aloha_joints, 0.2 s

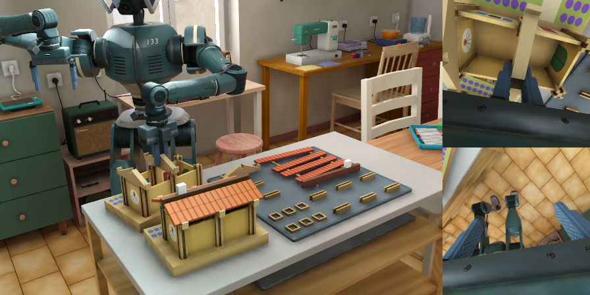R joints 129 57 -103 120 -62 97 -118, 350 -225 355, 0 0 -100, 0 -100 0, 110. L joints 79 26 -80 79 -101 94 -85, 534 125 160, 0 1 -100, -69 72 1, 15. Torso joints 406. Base. Camera 1804 352 718, -93 -3 -38, -2 100 -4
[1.387, 0.453, -1.391, 1.379, -1.759, 1.641, -1.475, 0.14, 2.258, 0.995, -1.797, 2.087, -1.075, 1.701, -2.059, 1.00, 0.406, 0.000, 0.000, 0.000]

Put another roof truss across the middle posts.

[1.370, 0.452, -1.400, 1.374, -1.771, 1.620, -1.477, 0.00, 2.258, 0.995, -1.797, 2.088, -1.075, 1.701, -2.059, 1.00, 0.406, 0.000, 0.000, 0.000]
